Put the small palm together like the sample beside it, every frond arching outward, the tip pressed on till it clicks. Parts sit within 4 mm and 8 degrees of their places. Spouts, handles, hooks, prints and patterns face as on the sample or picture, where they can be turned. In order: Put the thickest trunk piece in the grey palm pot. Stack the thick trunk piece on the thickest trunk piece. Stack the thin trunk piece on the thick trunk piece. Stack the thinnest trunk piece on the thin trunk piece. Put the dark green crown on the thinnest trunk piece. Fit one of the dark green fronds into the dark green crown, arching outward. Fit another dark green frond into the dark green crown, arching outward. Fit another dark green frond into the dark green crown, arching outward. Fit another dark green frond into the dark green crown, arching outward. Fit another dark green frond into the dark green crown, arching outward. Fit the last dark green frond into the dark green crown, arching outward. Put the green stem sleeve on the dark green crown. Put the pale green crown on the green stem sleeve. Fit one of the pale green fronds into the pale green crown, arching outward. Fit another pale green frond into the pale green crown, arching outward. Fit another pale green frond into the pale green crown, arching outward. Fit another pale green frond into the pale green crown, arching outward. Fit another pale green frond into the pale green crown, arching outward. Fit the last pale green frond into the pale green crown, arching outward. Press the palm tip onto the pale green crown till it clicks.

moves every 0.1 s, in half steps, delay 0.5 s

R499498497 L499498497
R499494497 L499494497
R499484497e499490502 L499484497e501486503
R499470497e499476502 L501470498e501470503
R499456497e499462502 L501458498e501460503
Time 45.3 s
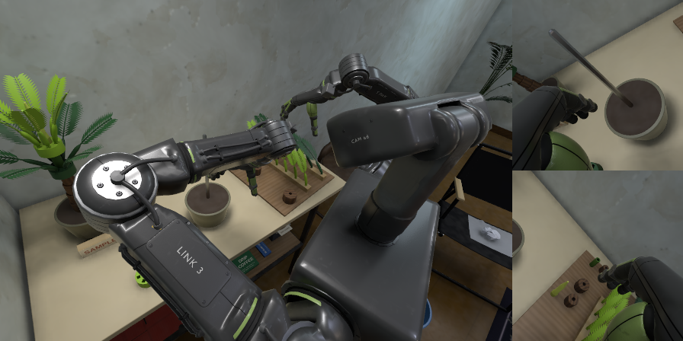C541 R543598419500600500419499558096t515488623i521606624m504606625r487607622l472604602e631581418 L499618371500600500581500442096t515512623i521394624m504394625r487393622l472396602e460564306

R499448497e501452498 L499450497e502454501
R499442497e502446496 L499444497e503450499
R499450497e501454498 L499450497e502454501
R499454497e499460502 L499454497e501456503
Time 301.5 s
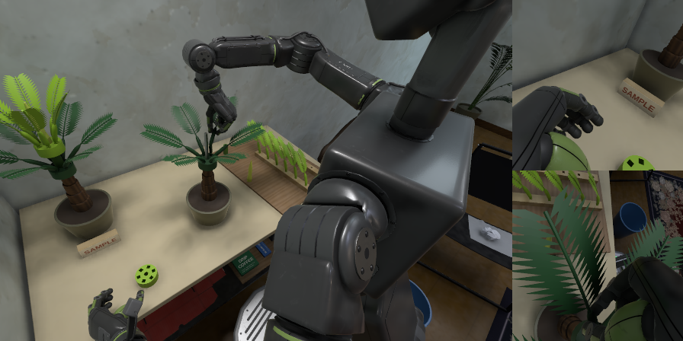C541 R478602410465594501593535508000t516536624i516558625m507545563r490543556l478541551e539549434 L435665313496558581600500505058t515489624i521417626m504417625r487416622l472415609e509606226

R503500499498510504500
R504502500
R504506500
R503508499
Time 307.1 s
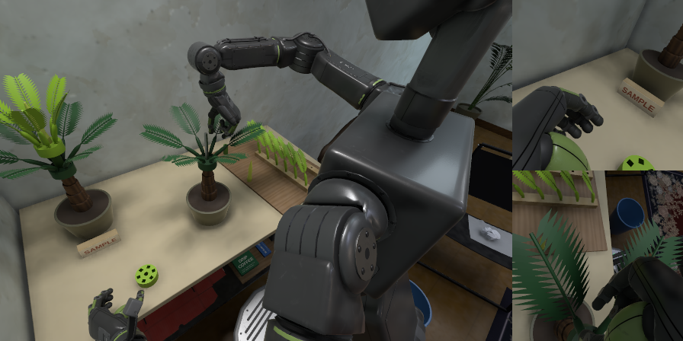C541 R481603409464593502593536505013t515527624i515567625m506543574r490540566l479539559e541549436 L435665313496558581600500505058t515489624i521417626m504417625r487416622l472415609e509606226

R498428530497538497500e506456487
R493432541495546496500e496482489
R492442549495550496500e493492491
R492454553495550496500e493492491
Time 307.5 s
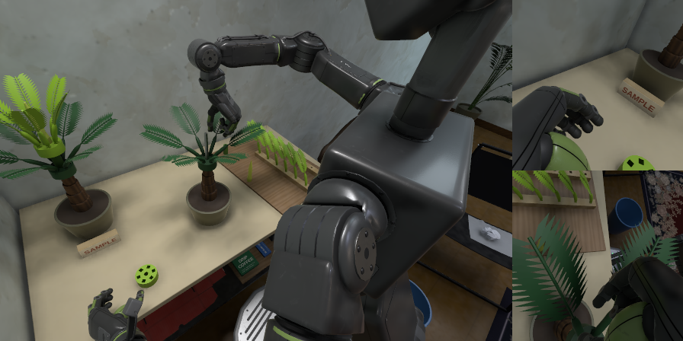C541 R482601409464593502593536503019t515523624i515571625m507543574r490540566l479539559e541548436 L435665313496558581600500505058t515489624i521417626m504417625r487416622l472415609e509606226

R493462556495550496500e496492489
R494470559494552498500e493494491
R498482565494552498500e494498493
R501492568494552499500e496504498
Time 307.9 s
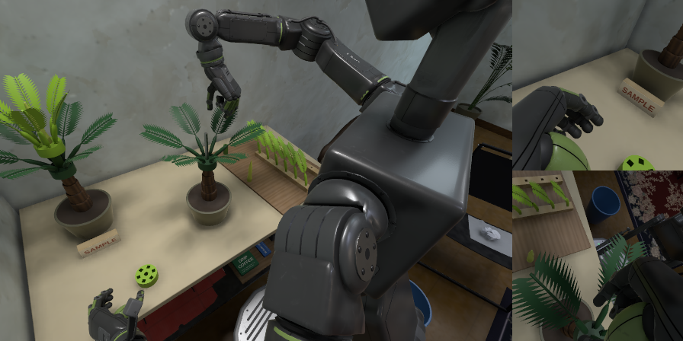C541 R481588414467594509592534482021t515521624i515572625m507543574r490540566l479539559e542540434 L435664313496558581600500505058t515489624i521417626m504417625r487416622l472415609e509606226

R504504567496552500500e498512504
R506516566496550500500e499518506
R510526563494550499500e502522510
R511534559493552501500
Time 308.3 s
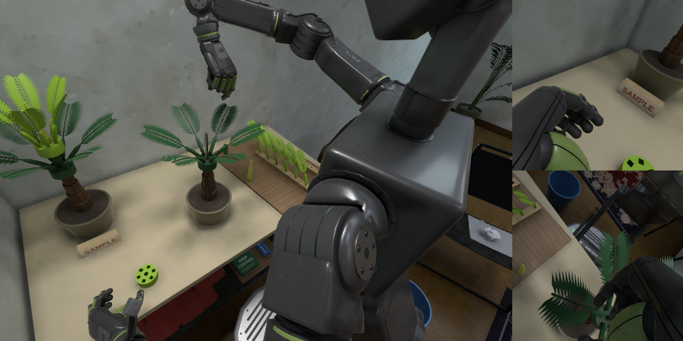C541 R479578428476596516577529443021t515521624i515572625m507543574r490540566l479539559e541538432 L435665313496558581600500505058t515489624i521417626m504417625r487416622l472415609e509606226

R511538555495552502500
R511544550495552502500
R509548545494550504500
R508550543494550504500
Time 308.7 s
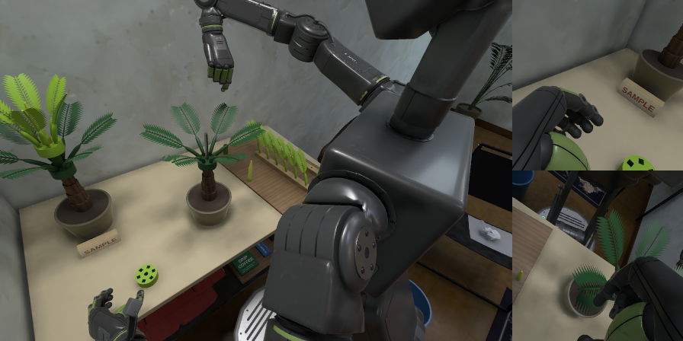C541 R480579443484597519549525416021t515521624i515572625m507543574r490540566l479539559e541540432 L435665313496558581600500505058t515489624i521417626m504417625r487416622l472415609e509606226

R508552541496552505500
R507554538496552505500
R506556535495550507500e546526531
R505560535497550507500e546526529
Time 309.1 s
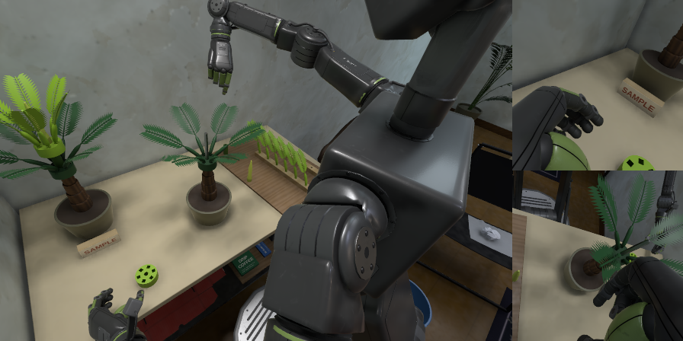C541 R482588455492598519512520403021t515521624i515572625m507543574r490540566l479539559e544547438 L435664313496558581600500505058t515489624i521417626m504417625r487416622l472415609e509606226

R504560532497552507500e543524527
R501560529497552507500
R499560528497550507500
R500562526497550507500
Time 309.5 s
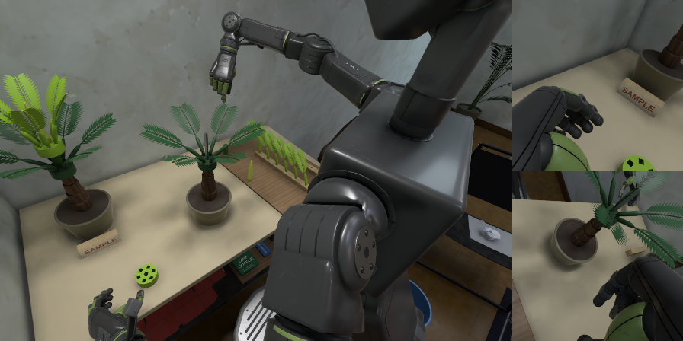C541 R483600464496598518473516405021t515521624i515572625m507543574r490540566l479539559e553554445 L435665313496558581600500505058t515489624i521417626m504417625r487416622l472415609e509606226

R498562525499552506500
R498562525501552507500
R497562523501552507500
R496562520501552507500e514512504
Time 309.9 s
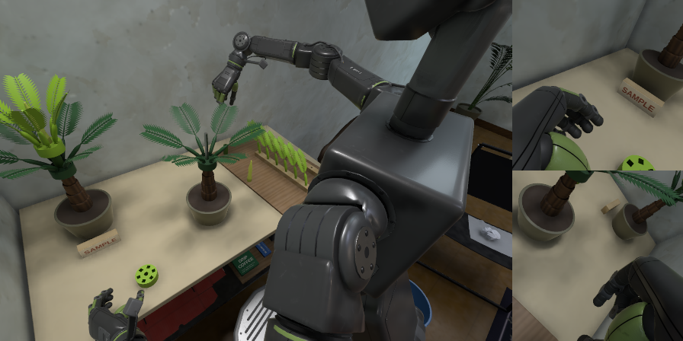C541 R483614471498599516438512423021t515521624i515572625m507543574r490540566l479539559e562559451 L435665313496558581600500505058t515489624i521417626m504417625r487416622l472415609e509606226

R496568520503550508500e502506501
R496572520503550508500e494512498
R497574518502546505500e483518493
R497572516502536505500e476520490
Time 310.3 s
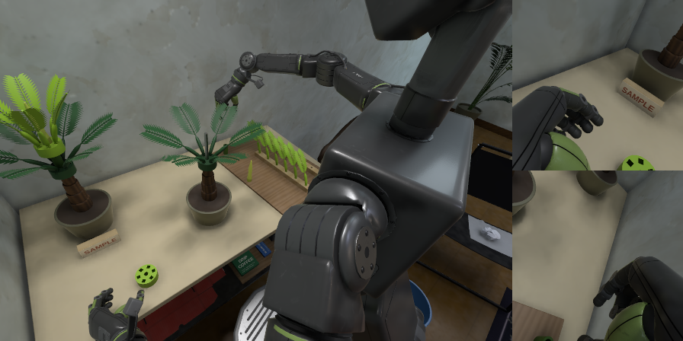C541 R482628477500599515412507453021t515521624i515572625m507543574r490540566l479539559e569565454 L435664313496558581600500505058t515489624i521417626m504417625r487416622l472415609e509606226

R498560514503524503500
R500542509503514503500
R500522504501506503500
hold
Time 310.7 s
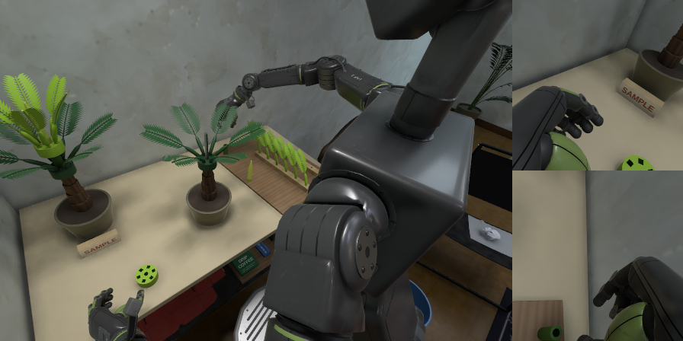C541 R481643482501599516401503489021t515521624i515572625m507543574r490540566l479539559e570568454 L435665313496558581600500505058t515489624i521417626m504417625r487416622l472415609e509606226

hold
hold
hold
hold
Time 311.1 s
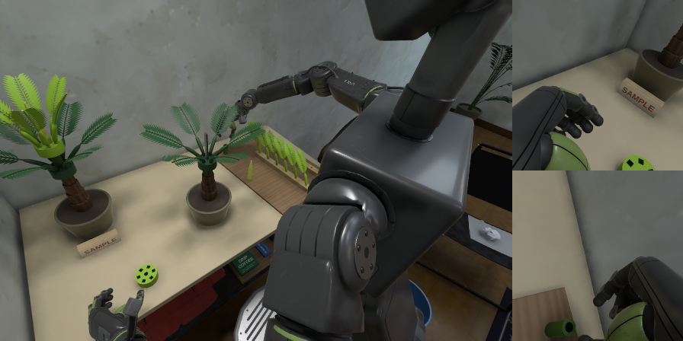C541 R480656485502599517400500508021t515521624i515572625m507543574r490540566l479539559e565572452 L435665313496558581600500505058t515489624i521417626m504417625r487416622l472415609e509606226

hold
R501496498
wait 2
R503502499
R505510498
R505522498
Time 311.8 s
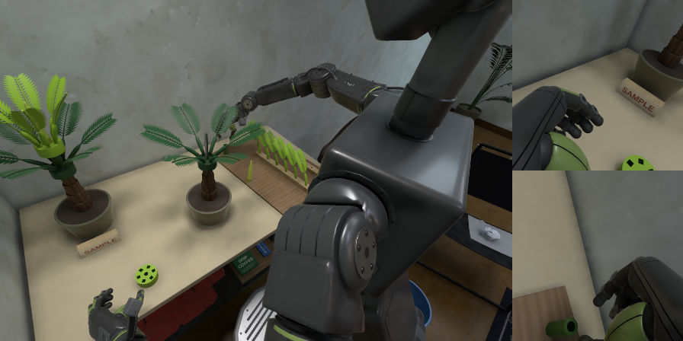C541 R480658485501598517400500510021t515521624i515572625m507543574r490540566l479539559e565573452 L435665313496558581600500505058t515489624i521417626m504417625r487416622l472415609e509606226

R504528500
R504532500501500498500
R504534502
R503534503500500500500
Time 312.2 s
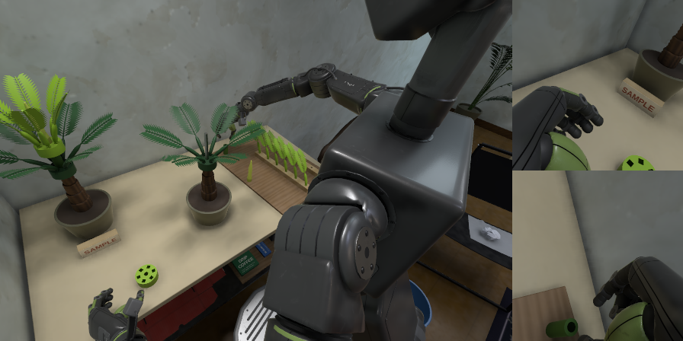C541 R480658485501598517400500510021t515521624i515572625m507543574r490540566l479539559e565573452 L435664313496558581600500505058t515489624i521417626m504417625r487416622l472415609e509606226

R503528503
R503520503
R503510503
hold
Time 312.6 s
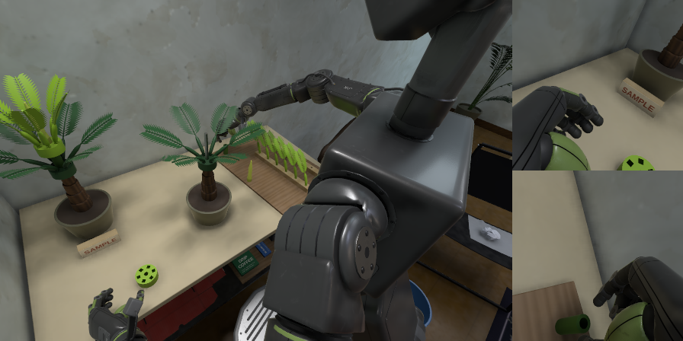C541 R481665485502598518400501510021t515521624i515572625m507543574r490540566l479539559e564578451 L435664313496558581600500505058t515489624i521417626m504417625r487416622l472415609e509606226

hold
Rt500506500i500496500
hold
Ri500496500
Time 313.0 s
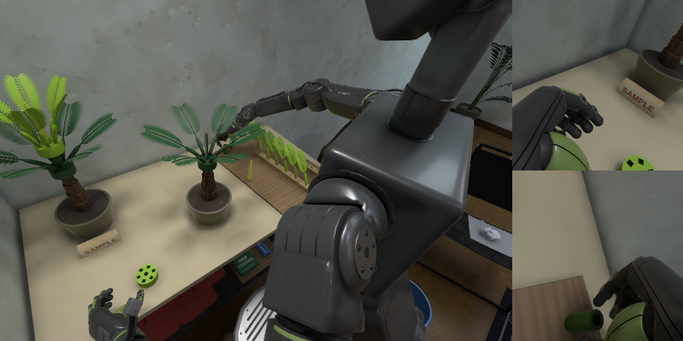C541 R481671486502598517400501510021t515521624i515572625m507543574r490540566l479539559e563585448 L435664313496558581600500505058t515489624i521417626m504417625r487416622l472415609e509606226

Rt500504500i500496500
Rt500504500i500496500
Ri500496500
Rt500504500i500496500
Rt499504500i500496500
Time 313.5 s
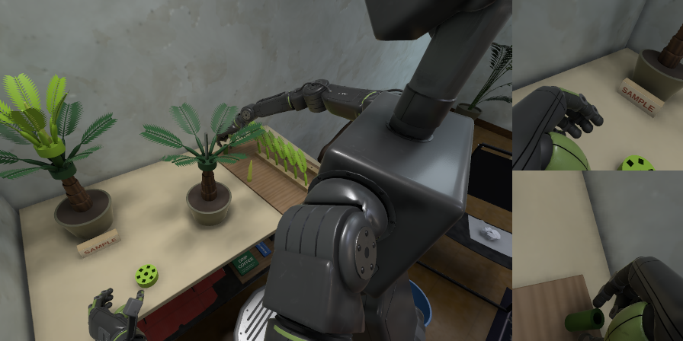C541 R481671486502598517400500510016t515525624i515569625m507543574r490540566l479539559e562585448 L435665313496558581600500505058t515489624i521417626m504417625r487416622l472415609e509606226

Rt500501500i500498500
Rt500506498i501493498m500500499r500500499l500500499
Rt501511496i502488496m500500497r500500497l501500497
Rt501514495i502487495
